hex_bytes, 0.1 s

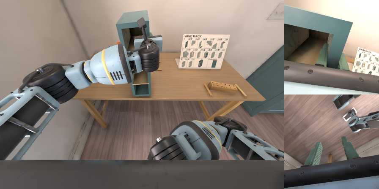R 61 468 28, -1 100 -1, -43 -1 -90, 50. L 26 168 511, 0 0 100, 100 -8 0, 18. Base. Head 0 50. Camera 572, 0 77 64, 100 0 0

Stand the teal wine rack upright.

8008008008008008008C47E383E7FC7FE7FD835FEF800800800800800
